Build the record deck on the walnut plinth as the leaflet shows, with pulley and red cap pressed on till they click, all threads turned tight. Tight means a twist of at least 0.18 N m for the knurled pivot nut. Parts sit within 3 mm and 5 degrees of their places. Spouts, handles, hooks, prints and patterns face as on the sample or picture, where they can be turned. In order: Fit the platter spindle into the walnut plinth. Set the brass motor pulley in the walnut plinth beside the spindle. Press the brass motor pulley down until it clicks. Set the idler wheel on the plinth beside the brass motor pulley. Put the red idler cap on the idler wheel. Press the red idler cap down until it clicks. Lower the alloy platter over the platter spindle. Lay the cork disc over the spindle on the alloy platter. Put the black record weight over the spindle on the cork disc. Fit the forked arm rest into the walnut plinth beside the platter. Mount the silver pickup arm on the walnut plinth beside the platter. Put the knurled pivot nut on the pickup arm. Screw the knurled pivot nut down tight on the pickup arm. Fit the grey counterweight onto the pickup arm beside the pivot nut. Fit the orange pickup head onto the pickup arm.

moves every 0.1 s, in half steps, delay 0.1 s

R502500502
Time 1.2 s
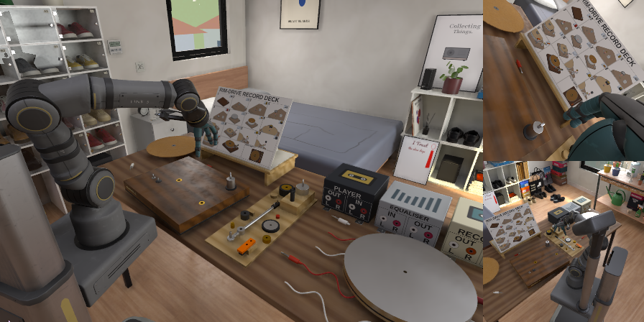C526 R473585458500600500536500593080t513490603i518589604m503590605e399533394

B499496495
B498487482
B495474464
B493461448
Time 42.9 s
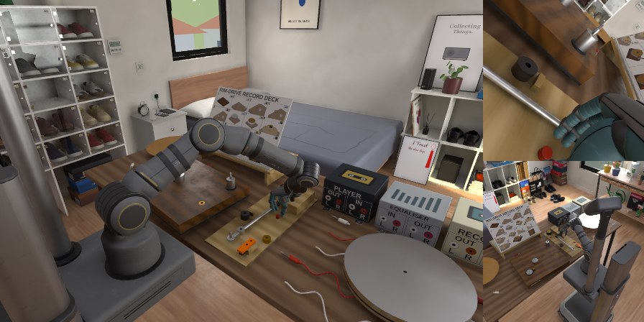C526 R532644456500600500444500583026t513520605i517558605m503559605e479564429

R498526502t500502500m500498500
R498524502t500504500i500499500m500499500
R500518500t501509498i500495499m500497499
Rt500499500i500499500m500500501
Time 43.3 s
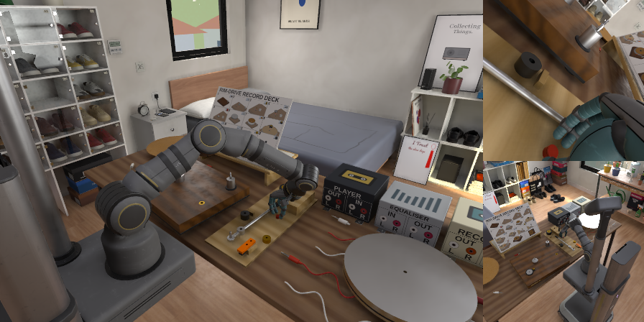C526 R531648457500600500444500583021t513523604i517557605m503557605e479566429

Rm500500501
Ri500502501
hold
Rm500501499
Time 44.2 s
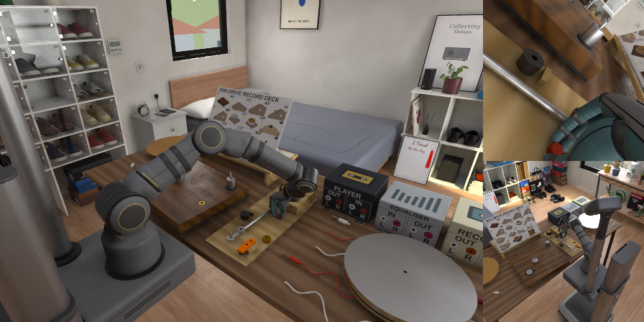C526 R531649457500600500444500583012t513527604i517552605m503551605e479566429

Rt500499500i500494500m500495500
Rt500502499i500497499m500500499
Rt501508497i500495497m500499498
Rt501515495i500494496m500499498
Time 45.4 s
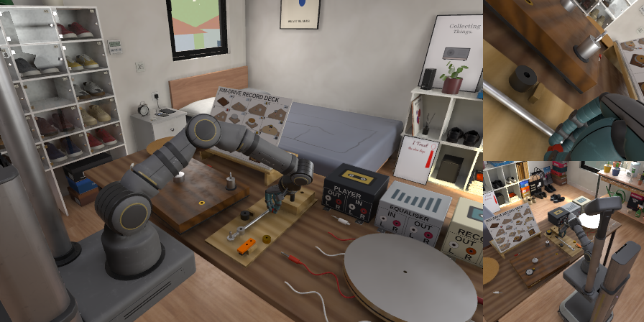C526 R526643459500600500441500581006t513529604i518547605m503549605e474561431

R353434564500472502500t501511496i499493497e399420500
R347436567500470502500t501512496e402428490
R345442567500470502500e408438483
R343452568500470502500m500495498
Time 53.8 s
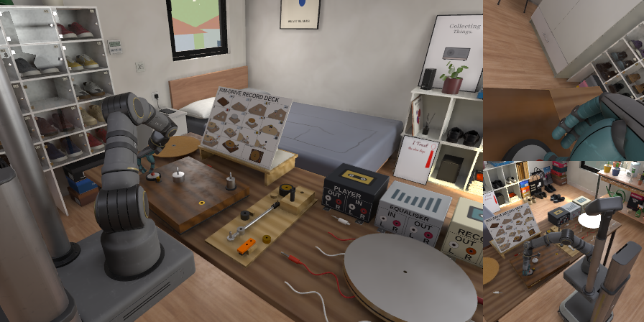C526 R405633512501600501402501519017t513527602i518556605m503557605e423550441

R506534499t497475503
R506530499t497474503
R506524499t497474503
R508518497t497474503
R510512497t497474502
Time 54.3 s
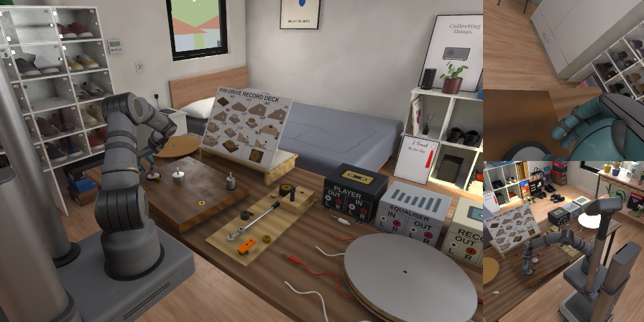C526 R404632512501600500402501519019t513525604i518556605m503557605e423550441

R510508497
R510504499
R512498498
R508496499
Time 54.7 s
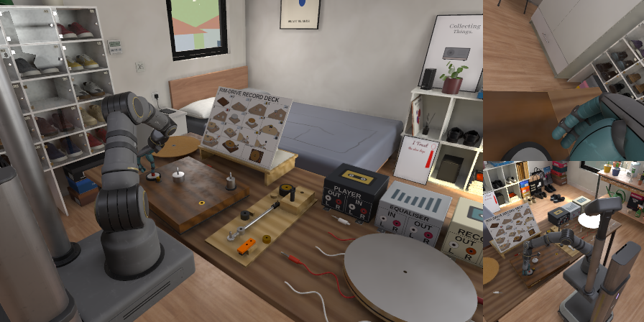C526 R405632512501600500402501519033t511511606i518556605m503557605e423549441

R502486498t501508500
Rt502518499
Rt502519499
hold
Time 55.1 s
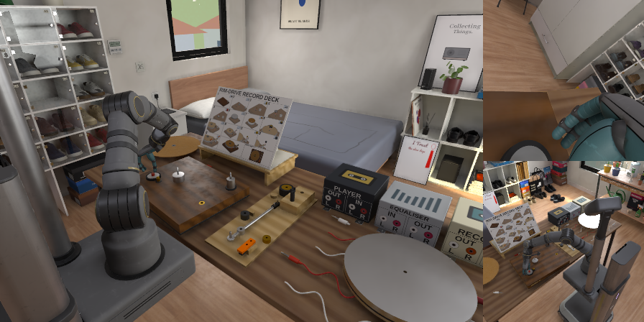C526 R405630512500600500402500519030t512513606i518556605m503557605e424549440

Rt501506499
hold
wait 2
R514492490494510499500t500497500i499504500m500503500
R530484476486522498500t500491500i499509500m500509500
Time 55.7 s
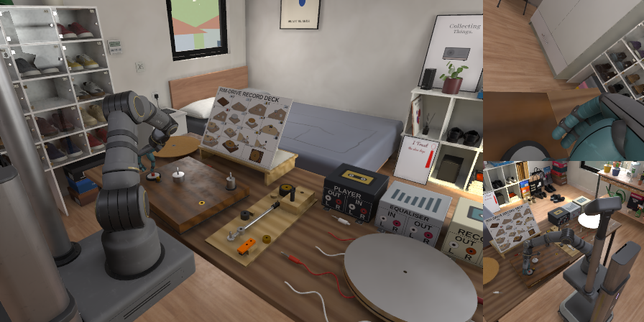C526 R405630512500600500402500519022t513522604i518556605m503557605e424548440

R557472454472544496500t500486500i500514500m500514500
R582464433460564494500t500484500i500516500m500516500e507456451
R601462417452582495500t500488500e510452441
R612466407450590495500e513452435
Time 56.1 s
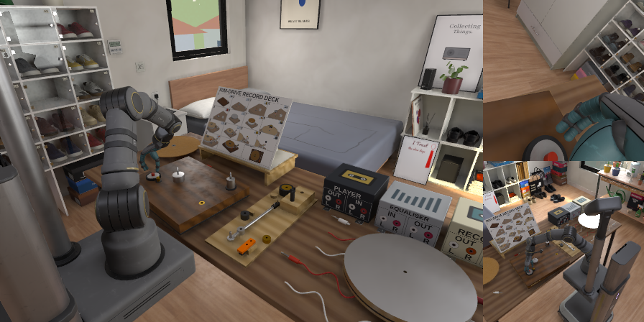C526 R413627505501599487408505538047t513510605i518569605m503570605e425544435

R617472404450596495500
R621480400452598495500
R622488398454600495500
R624498399456602496500
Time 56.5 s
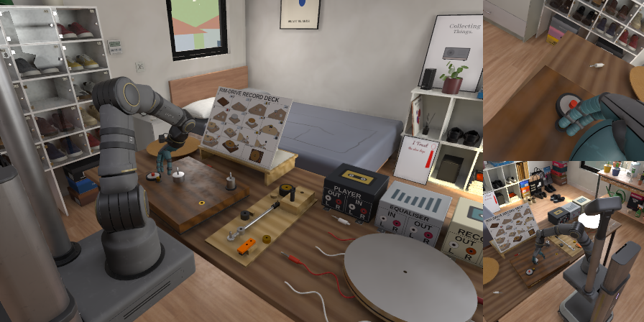C526 R431622489489592463439523576060t513503604i518576605m503576605e428536425

R622506396460604498500
R622512396464604499500
R623514392468606499500
R623514392470606500500
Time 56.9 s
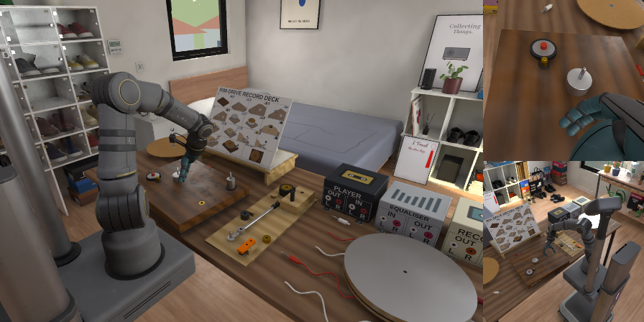C526 R450622472465583456490544589060t513503604i518576605m503576605e433532415

R623514390474606500500e520490460
R623516390476606501500
R621516390480608501500
R619516388482608501500
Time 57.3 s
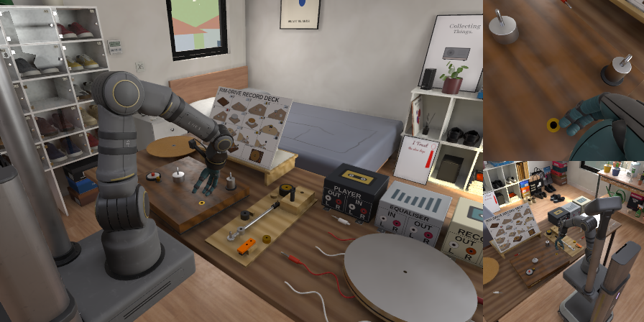C526 R469624455442576472540557572060t513503604i518576605m503576605e437530408

R619514388486608500500
R617514386490608501500
R617514387494610501500e526516544
R615516385495610503500
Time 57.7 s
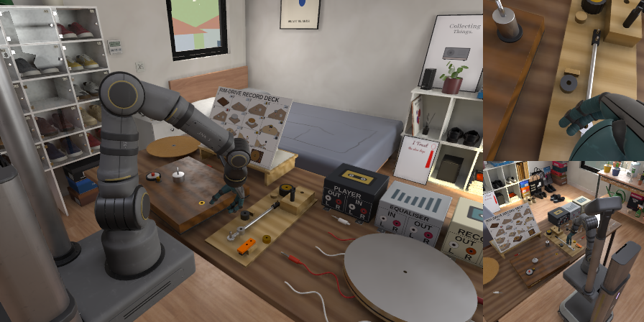C526 R488626438433574506572562531060t513503604i518576605m503576605e440530406

R615516387499610504500
R613516387501610504500
R611516387507610505500
R609516388509610505500
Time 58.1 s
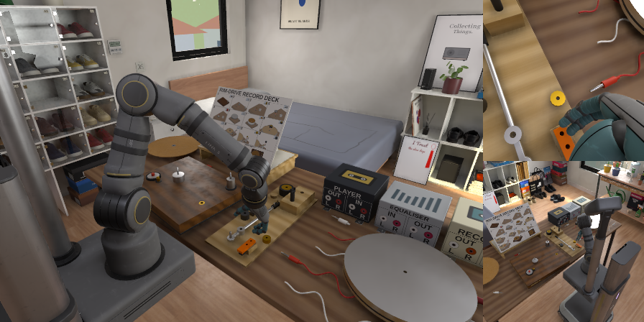C526 R507628420447572545574565482060t513503604i518576605m503576605e447534416

R609518390513608506500
R606518392515608506500e594552503
R606518392519606507500e594556491
R606518394523606505500e590558481
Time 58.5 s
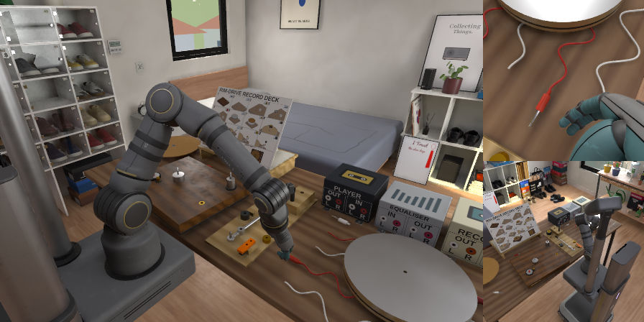C526 R526631403482567572548570447060t513503604i518576605m503576605e463541418

R606518396527606506500e583558468
R606518398529606506500e578558461
R605518400533606507500e571560454
R605520402537604507500e566562449
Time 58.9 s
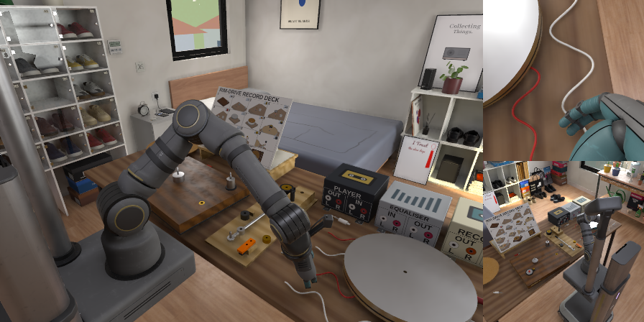C526 R544633385527556579509580440060t513503604i518576605m503576605e477551414

R602520406539600508500
R597520413537592507500
R578516432532574505500
R557512452524552503500
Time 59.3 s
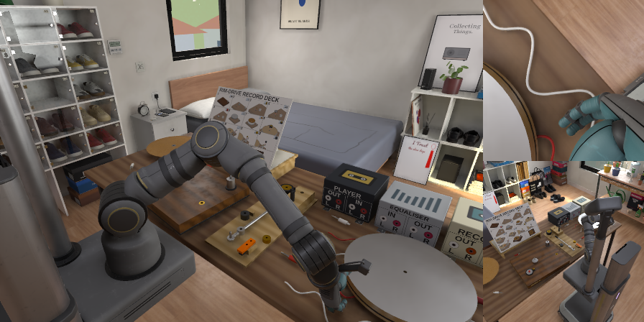C526 R562636369566543562476590463060t513503604i518576605m503576605e487561405

R534506475514530500500
hold
hold
hold
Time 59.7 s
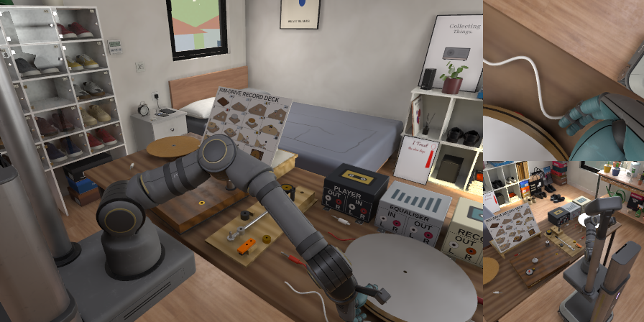C526 R570638362578538549468593480060t513503604i518576605m503576605e491566399

hold
hold
hold
R498500502
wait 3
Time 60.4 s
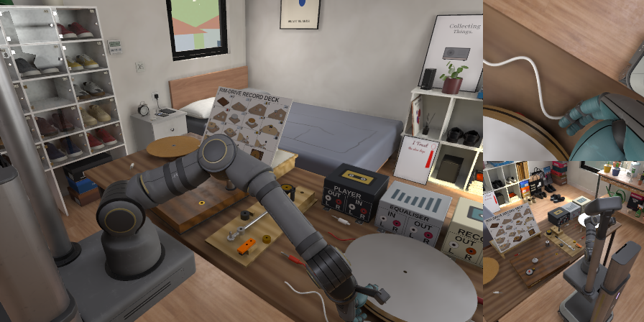C526 R570638362579537549468593480060t513503604i518576605m503576605e491566400

R505508509
R512518514
R523524522
R533522525
R538514528
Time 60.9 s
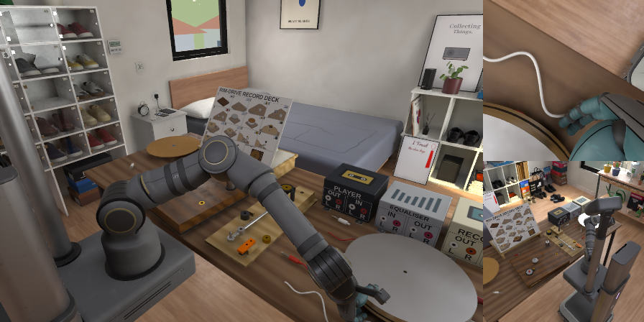C526 R572640364579537549469593480060t513503604i518576605m503576605e491567400

R539506526
R530500518505500491500
R517498510513500482500e501502492
R504496503518500470500e498492484
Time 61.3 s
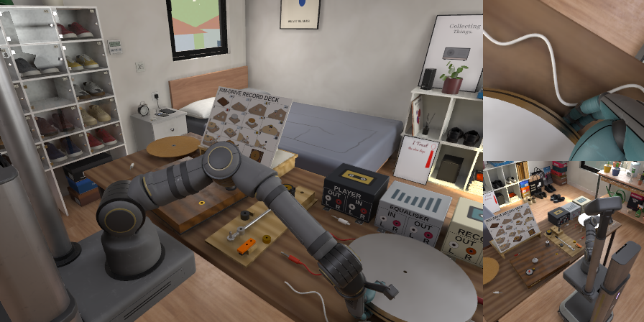C526 R578642368579537549469593480060t513503604i518576605m503576605e493570400

R494494497523500465500
R490492497524500461500
R489492494526500459500i500498500
R491492495526500459500
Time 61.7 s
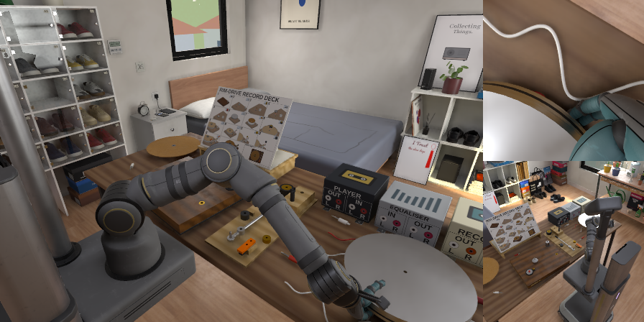C526 R578641368584516552486599492061t513503604i518578605m503576605e492569396

R491492495526500459500i500496501
R491490495524500459500i500495501
R491490495524500459500i500493501e507524465
R492490497524500459500e509530467
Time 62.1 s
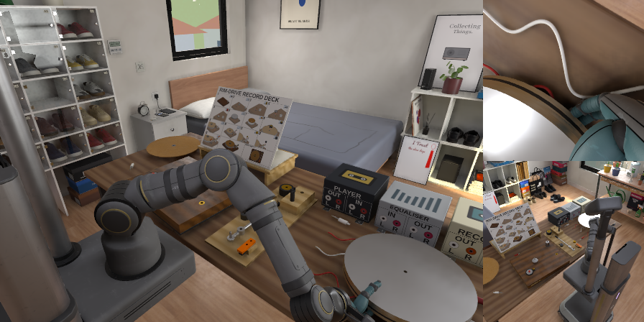C526 R576639367584488553510599507062t513503604i518580605m503576605e492569390

R498492500523500463500i500492501
R509494507516500472500
R522494513i500493501
R531496521503500492500
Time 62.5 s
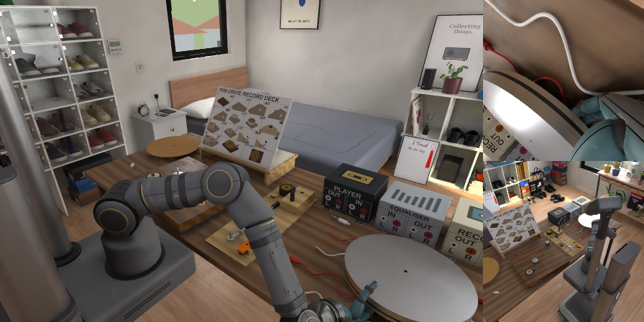C526 R576637366579464549530593519060t513503604i518576605m503576605e494574385

R537496525500500498500
R537498525497500506500
R538498528492500513500i499498500
R533500523487500522500
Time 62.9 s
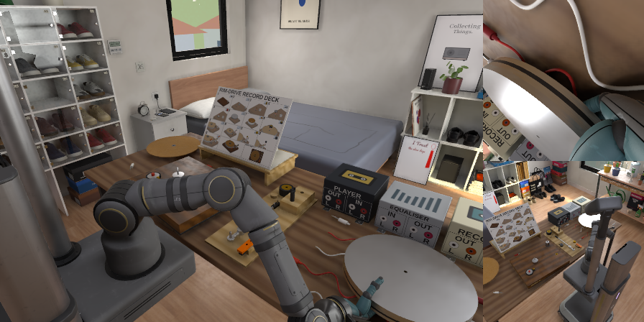C526 R581637370578462549533592520058t513503604i518573606m503576605e494577385

R529500520482500530500i499500500
R522500517479500533500i500502500
R516502512480500529500i500505500m500505501
R511502510487500520500i500508500m500506501
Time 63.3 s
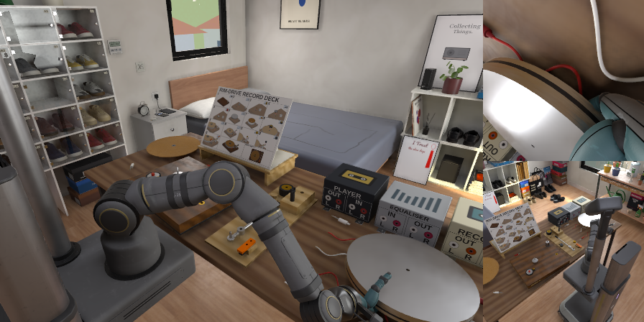C526 R585638372583477552519597512054t513503604i517568606m503571604e494574389

Ri501510500m500507501
Ri501512499m500508501
Ri501509499m500507501
hold
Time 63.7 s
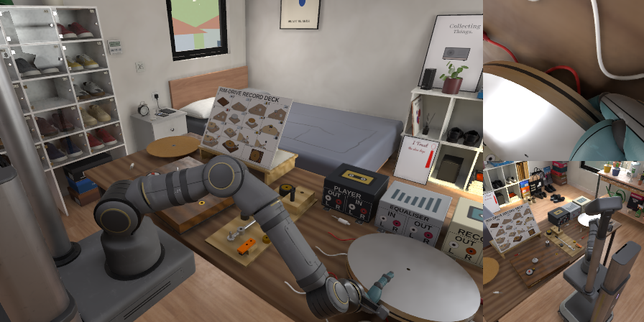C526 R586638373584488553511599507059t513503605i518575605m504574605e494573391

Rm500507501
Rt502513500i500499501m500500501
Rt503526500i500500501m500499500
R503498505t503531499i500493501m500493500
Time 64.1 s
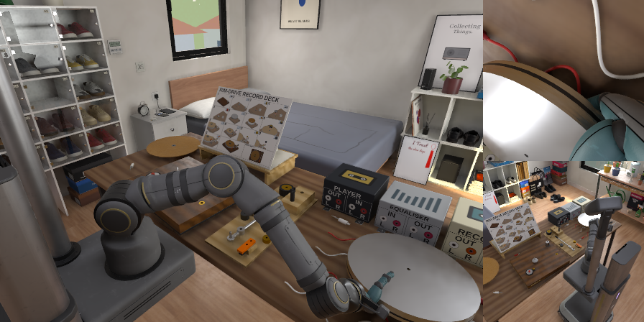C526 R586638373584488553510599507060t513505605i518581605m504575605e494573391

Ri500486501m500481500
Ri500487500
hold
hold
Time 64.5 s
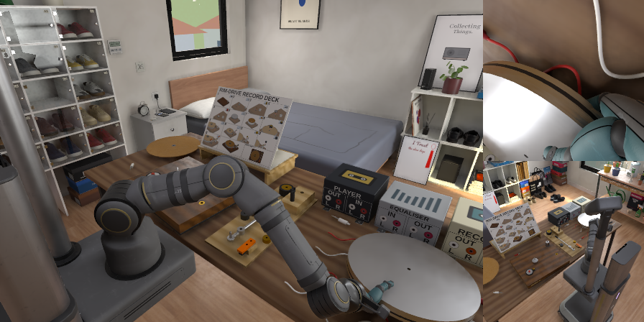C526 R587638373584488553510599507019t516534604i518573606m504560606e494573391

Rm500492499
Ri500496500m500489498
Ri500495499m500488497
Ri500494499
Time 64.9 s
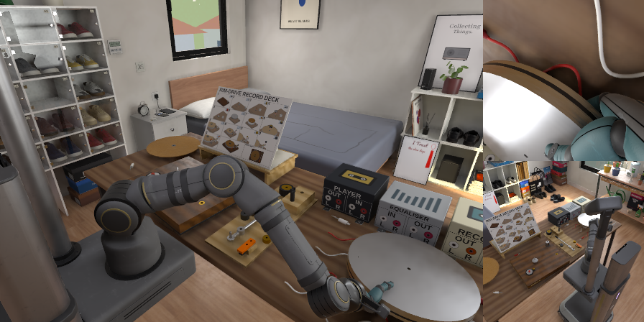C526 R587638373584488553510599507013t516536604i518568605m504557606e494573391

Ri500495499m500491497
hold
hold
R500498502500500498500t497499501i500500501m500498499
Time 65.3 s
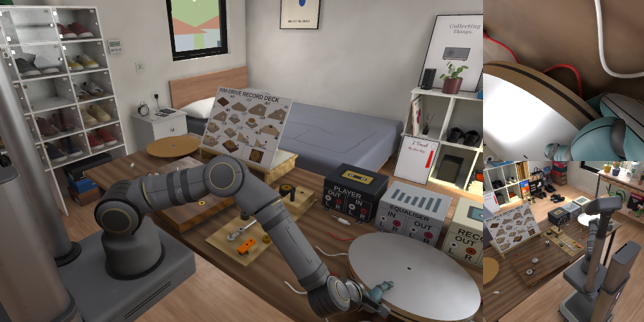C526 R587638373584488553510599506009t516536604i518561604m503555606e494573391

R500496502503500494500t497501501i500497501
R500496502505500491500
R500496502508500489500t500507497i499496500m501493498
R500496502510500487500t503525485i499485495m501486494e503512494
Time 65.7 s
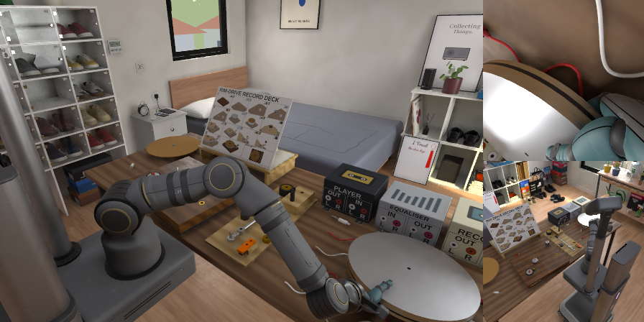C526 R587638373584484553513599508009t513536605i518559605m503557606e494573390

R502496502510500485500t507537470i499474489m501480491
R502496502510500485500t507537468i499472487m501477489
R500492500508502483500m501476489
R500488502510502483500
